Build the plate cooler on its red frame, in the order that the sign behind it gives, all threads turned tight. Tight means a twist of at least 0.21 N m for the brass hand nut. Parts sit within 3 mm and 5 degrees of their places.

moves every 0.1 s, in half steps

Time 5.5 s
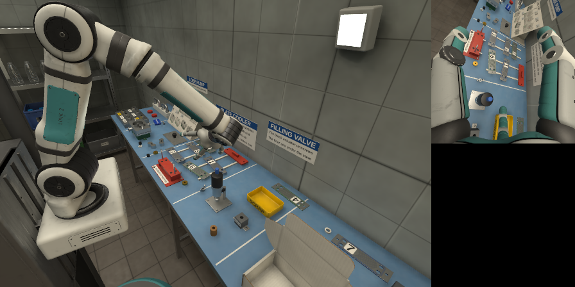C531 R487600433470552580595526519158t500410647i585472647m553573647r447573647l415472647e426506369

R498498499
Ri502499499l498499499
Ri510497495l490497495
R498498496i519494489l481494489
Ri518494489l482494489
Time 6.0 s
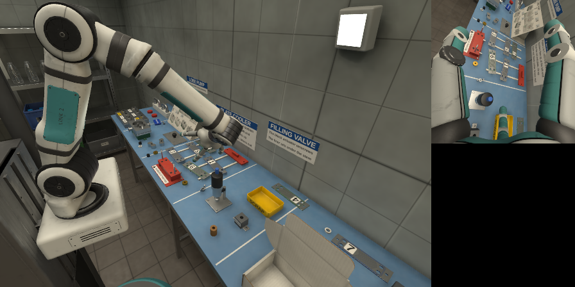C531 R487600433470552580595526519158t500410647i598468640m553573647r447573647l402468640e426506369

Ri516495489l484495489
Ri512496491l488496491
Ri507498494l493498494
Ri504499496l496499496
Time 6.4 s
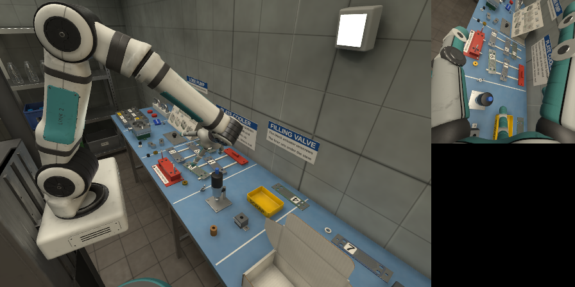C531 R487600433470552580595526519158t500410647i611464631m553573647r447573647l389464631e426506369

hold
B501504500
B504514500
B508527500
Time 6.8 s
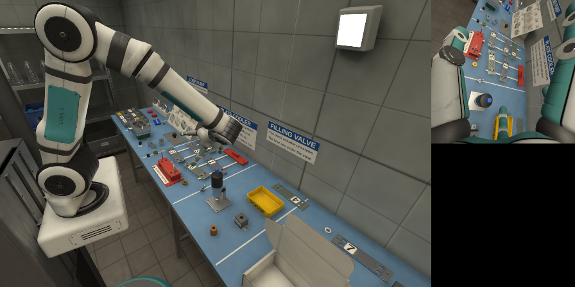C531 R487600435470552580595526519158t500410647i612464629m553573647r447573647l387464629e426506371

B511540500
B514550501
B516557501
B517560501
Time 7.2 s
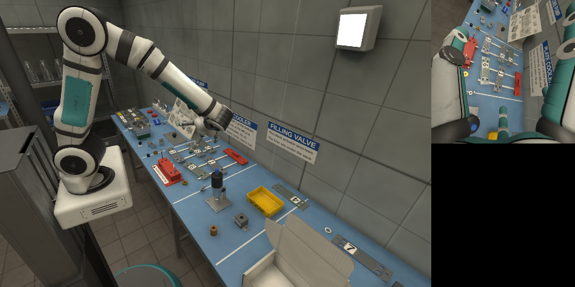C531 R482600459470552580595526519158t500410647i613464629m553573647r447573647l387464629e422506392

B516558500
B515554500
B513546500
B510536500
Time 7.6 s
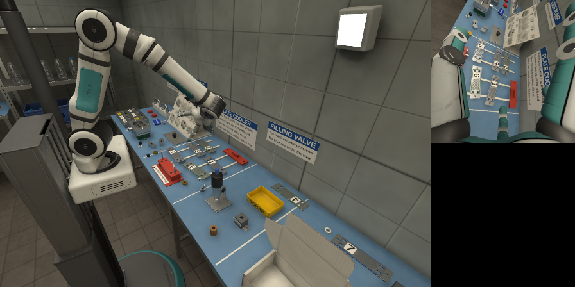C531 R477600482470552580595526519158t500410647i613464629m553573647r447573647l387464629e417506416

B507524500
B503511500
hold
R500498494
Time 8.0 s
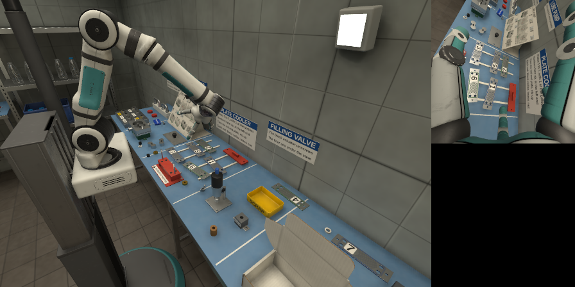C531 R477600486470552580595526519158t500410647i613464629m553573647r447573647l387464629e416506422

hold
hold
hold
hold
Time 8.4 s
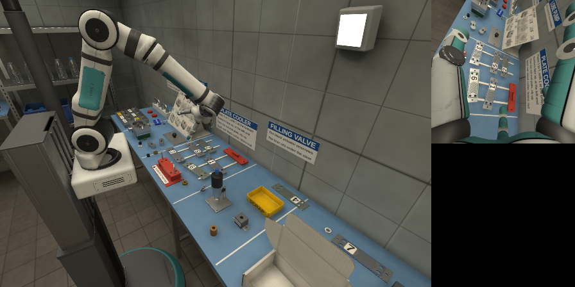C531 R477600486470552580595526519158t500410647i613464629m553573647r447573647l387464629e416506422

hold
hold
R497510503493494499500t500503500m498498500r502498500
R498526509483488498500t500507500m496495500r504495500
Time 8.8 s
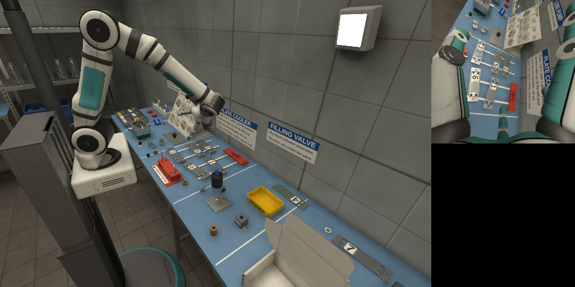C531 R476602487468555577594526521158t500412647i613464629m552571647r448571647l387464629e417506423

R501544517467480495500t500510500m495492500r505492500
R504556522457474491500t500510500m494491500r506491500
R513562528451474486500t500509500m494491500r506491500
R523560528451474480500t500507500m494492500r506492500
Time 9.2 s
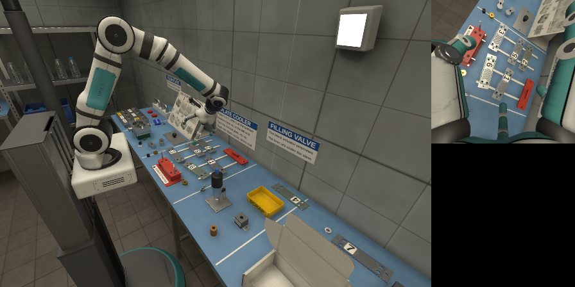C531 R478614491461575553592528528138t500423647i613464629m545562647r455562647l387464629e423509430

R532552533454474473500t500505500m494491500r506491500
R539546540458476469500t500505500m493491500r507491500
R547536549461478463500t500506500m493491500r507491500
R552530559466478460500t500507500m493491500r507491500
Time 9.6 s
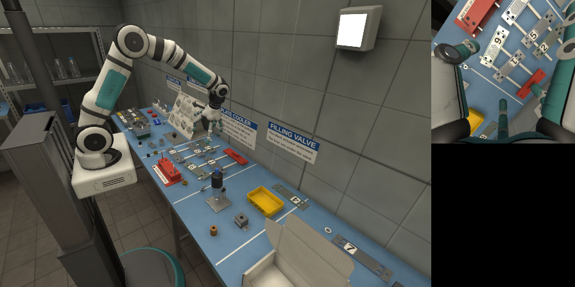C531 R487625499473594519591518538116t500430647i613464629m537552647r462552647l387464629e428514441

R548520564473480461500t500508500m494491500r506491500
R542512561479482463500t500508500m493491500r507491500
R528502546487488472500t500508500m497496500r503496500
R516498527493492483500t500508500m497496500r503496500
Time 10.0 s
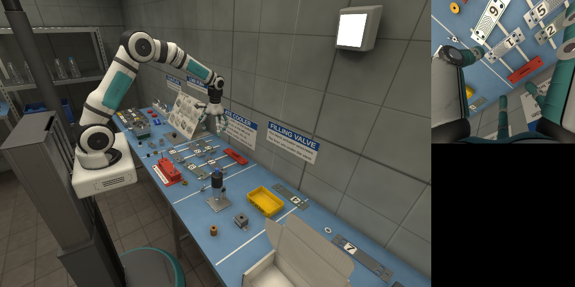C531 R497628511497600501588503548093t500440647i613464629m530542647r470542647l387464629e429519452

R508498509499496492500t500509500m498497500r502497500
Rt500510500
Rt500507499i500500501m495493499r505493499l500500501
Rt500501500m499499500r501499500
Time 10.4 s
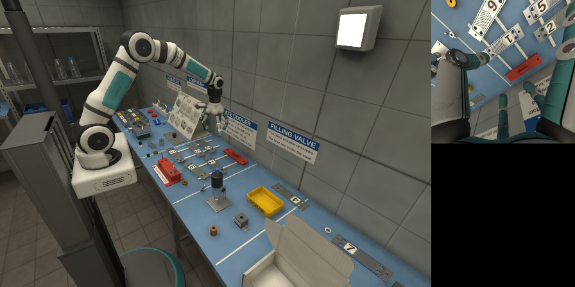C531 R498628513500600500587499549078t500452647i613463629m527537647r473537647l387463629e429520453

R497498497t500502500m500499500r500499500
Rt500501500m502502500r498502500
R497496495t500501500
hold
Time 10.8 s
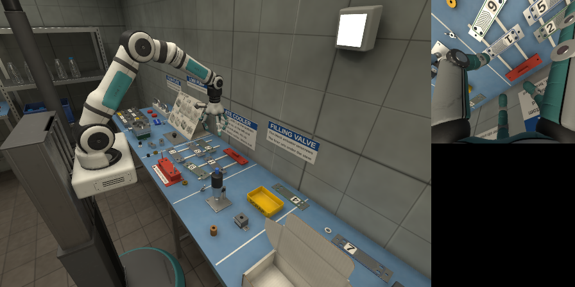C531 R498628513500600500587499549080t500452647i613464629m528538647r472538647l387464629e428519453

R498498493
hold
hold
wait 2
R499506499e501512501
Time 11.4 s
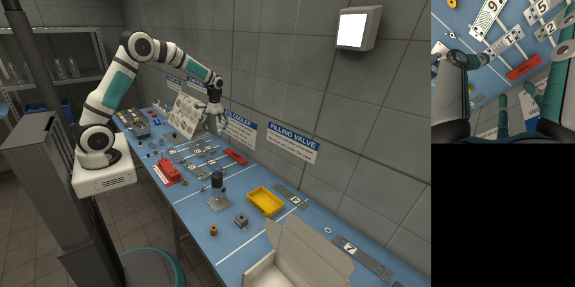C531 R498628512500600500587499549080t500452647i613464630m528539647r471539647l387464630e428519453

R499518499e501524501
R498530496e501534501
R498540496e503540503
R498550496e504546504
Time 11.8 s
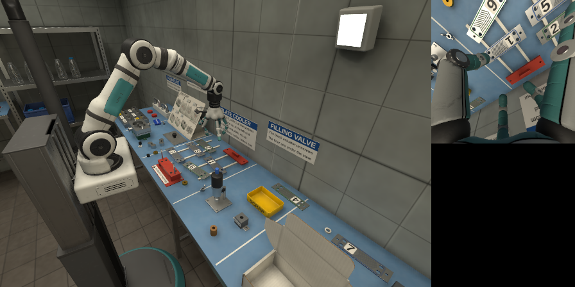C531 R498636512500600500587500549080t500452647i613464630m528539647r471539647l387464630e428526453

R500548497e504548504
R500544497500500500500e503546503
R500540497e501544501
R498540496e501544501
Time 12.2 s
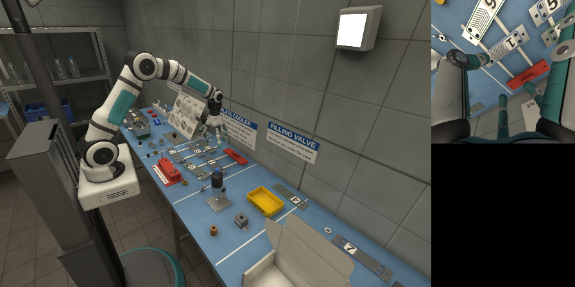C531 R498647512500600500587500549080t500452647i613464630m528539647r471539647l387464630e429535453

R500538497e501544501
R499536499e500542500
R499538499e501542501
R498540496e501542501
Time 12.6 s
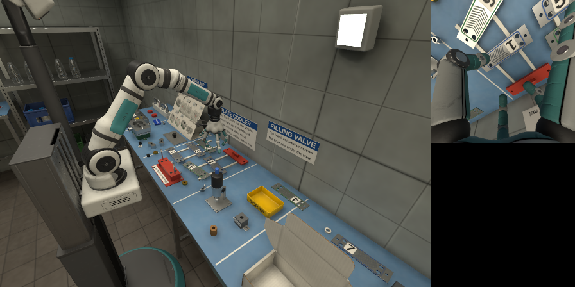C531 R498654513500600500587500549080t500452647i613464630m528539647r471539647l387464630e429544453

R498540496e501542501
R500536497e501542501
R500534497e500542500
R500538497e501544501
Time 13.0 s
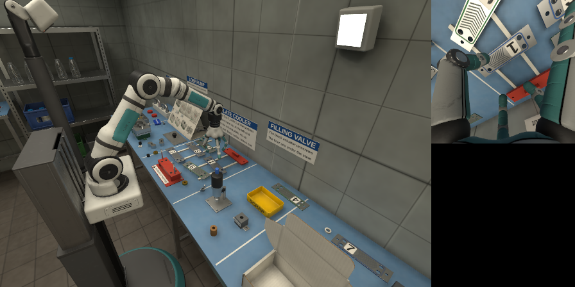C531 R498664512500600500587500549080t500452647i613464630m528539647r471539647l387464630e429553453

R499542499e501544501
R499540499e501544501
R500532497e499542499
R498522496e497534497
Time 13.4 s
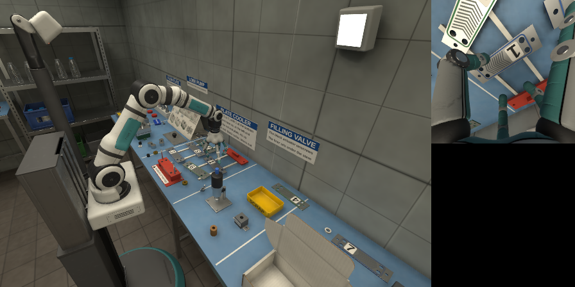C531 R498672513500600500587500549080t500452647i613464630m528539647r471539647l387464630e429562453

R498510496e499518499
hold
hold
hold
hold
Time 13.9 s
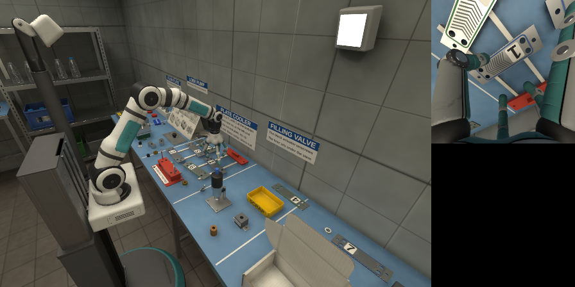C531 R498673512500600500587500549080t500452647i613464630m528539647r471539647l387464630e428564453

R500520500
R501540501500498500500
R503550500
R501550499
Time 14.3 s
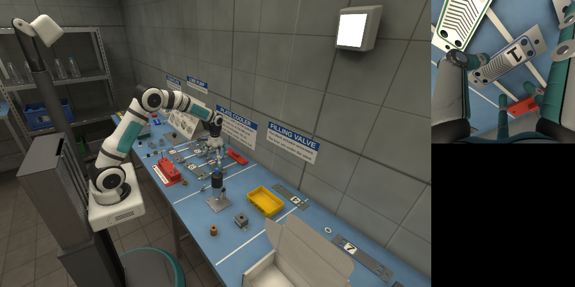C531 R498680513500600500587500550080t500452647i613464630m529539647r471539647l387464630e431567455

R500550497
R497548497
R499540499
R500532497
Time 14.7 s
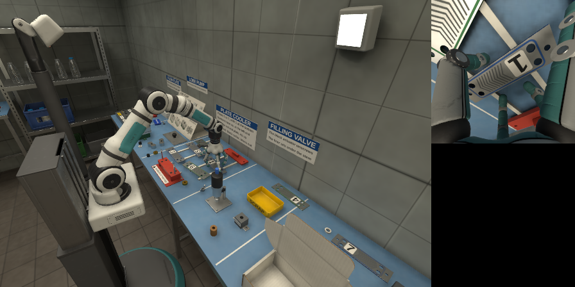C531 R498691513500600500587500550080t500452647i613464630m529539647r471539647l387464630e434571458

R500522497
R498514496
R497506497
R497506497
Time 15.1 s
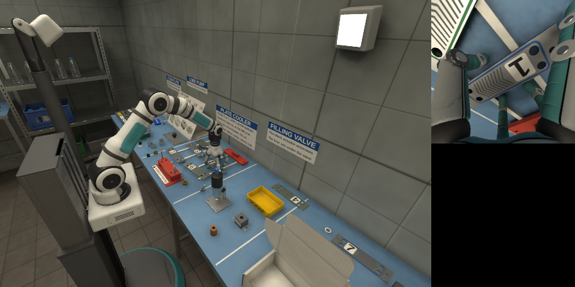C531 R498694513500600500587499550080t500452647i613464630m528539646r471539646l387464630e435572458

Rr501500500
hold
R498504496
R498492496m500501500
R498480496t500502500m499499500r501499500
R500480497t500505500m497496500r503496500
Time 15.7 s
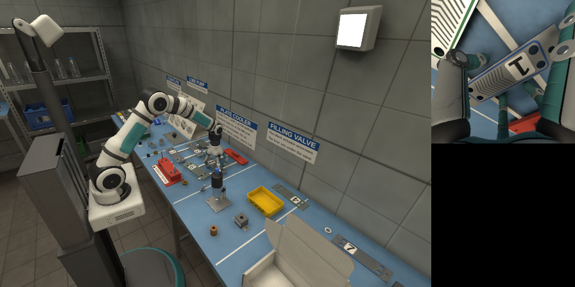C531 R498692513500600500587500550080t500452647i613464630m528539646r472539646l387464630e434571458

Rt500509500m495493500r505493500
Rt500510500m493491500r506491500
Rt500511500m493491500r507491500
Rt500502500m499499500r500499500
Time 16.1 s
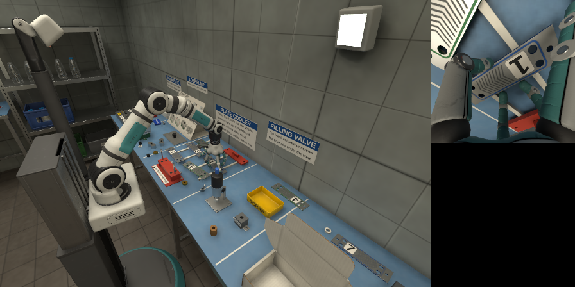C531 R498691513500600500587500550060t500463647i613464630m522531647r478531647l387464630e434571458

Rt500505498i499500501m499497499r502498499l501500501
Ri497501503r501498498l503501503
Rt500507498i495501504m498495499r503495499l505501504
R497498497i495501504m497496499l505501504
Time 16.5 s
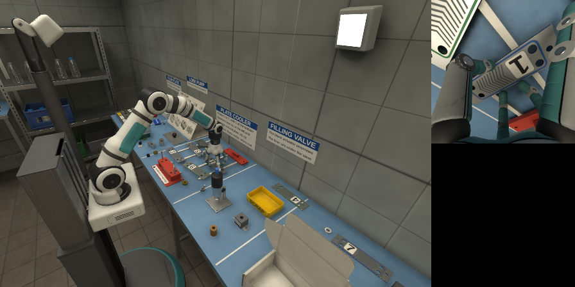C531 R498691513500600500587500550055t500466645i610464632m521529646r479529646l390464632e434571458

Rt500505499i496501503m497496499l504501503
Rt500504499i494502505m497496499r502496499l506502505
R500500497t500505498i494502505m497496498r503496498l506502505
Rt500506498i494502505m497495498r503495498l506502505
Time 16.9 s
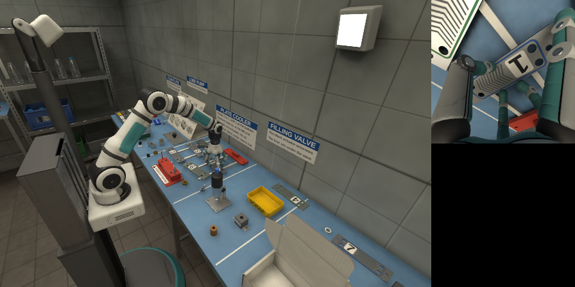C531 R498691513500600500587500550052t500468645i604466637m520528646r480528646l396466637e434571458

Rr503494498
Ri498501501
hold
hold
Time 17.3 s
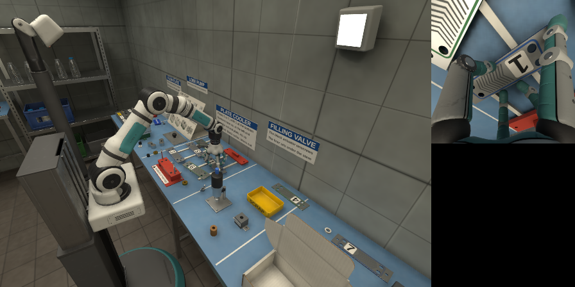C531 R498691513500600500587500550051t500468645i598468641m519528646r481528646l400467640e434571458

R500504497
R500508497
hold
hold
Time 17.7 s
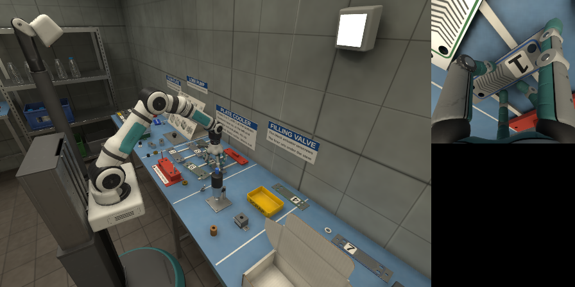C531 R498691513500600500587500550051t500468645i595469643m519528646r481528646l400467640e434571458

R500504497
R500498497
R500490497
R499478499
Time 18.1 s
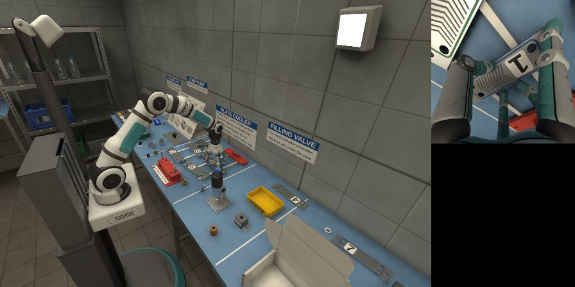C531 R498690513500600500587500550051t500468646i595469643m519528646r481528646l400467640e434571457

R499460499
R500446497
R500430497
R500424497
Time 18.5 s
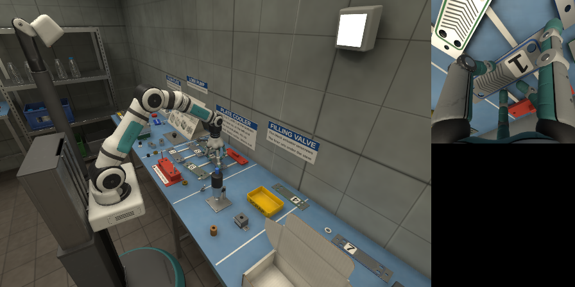C531 R498678513500600500587500550051t500467646i595469643m519528646r481528646l400467640e431567455

R499450499
R500482497
R500498497
hold
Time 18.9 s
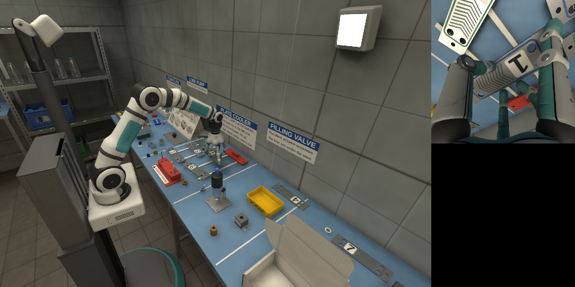C531 R498674513500600500587500550051t500467646i595469643m519528646r481528646l400467640e429565453

R497494497
R496476496
R488456495503500497500
R465432491508498491500
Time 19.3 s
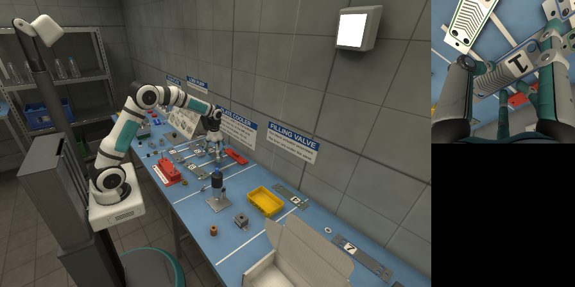C531 R496668512502600501587498550051t500467646i595469643m519528646r481528646l400467640e427563451

R438418485513496485500
R414428480519496482500
R398448477520498483500
R391466476516498488500
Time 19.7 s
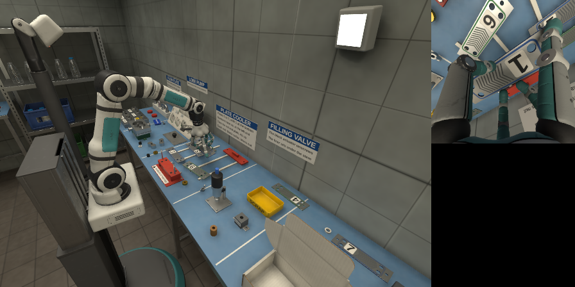C531 R480655510513598513584482551051t500467646i595469643m519528646r481528646l400467640e407550436

R388476476511496494500
R385486476500496506500
R384492477490496515500
R385500479480496520500
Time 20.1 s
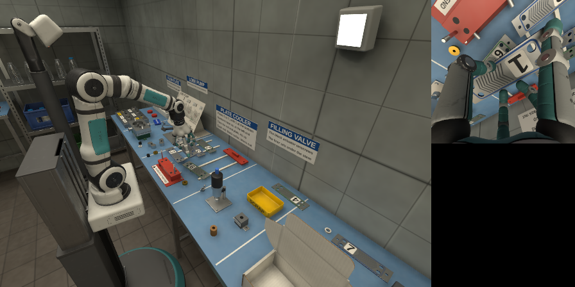C531 R453652505510599513583484553051t500467646i595469643m519528646r481528646l400467640e392546423

R390508480476496521500
R401520482478496518500
R417528485482498514500
R445530489489500509500
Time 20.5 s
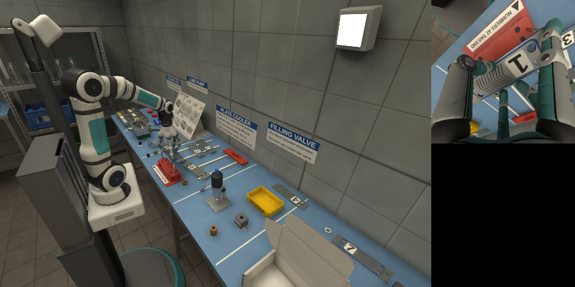C531 R432657501499600499583501556051t500467646i595469643m519528646r481528646l400467640e390546422

R474524493496500504500
R491514495
hold
hold
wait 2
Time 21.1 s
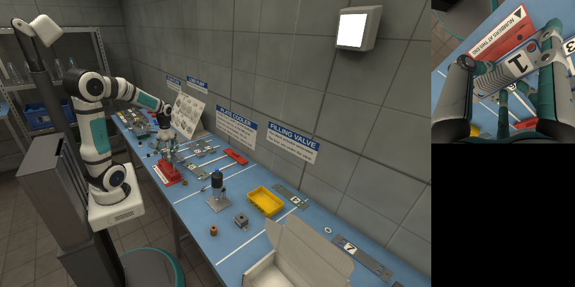C531 R430660500498600498583502556051t500467646i595469643m519528646r481528646l400467640e390546424

hold
R503498500
hold
hold
hold
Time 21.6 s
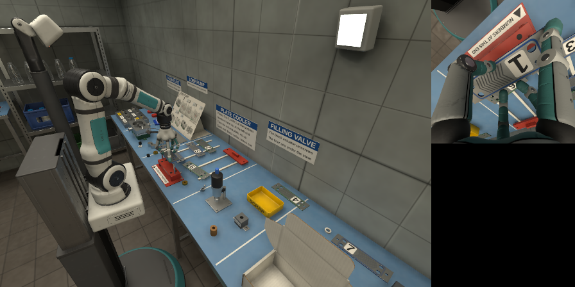C531 R431660501498600498583503556051t500467646i595469643m519528646r481528646l400467640e391546424

R497506495500498500500
R495514493500496500500
R496512496
R497508497
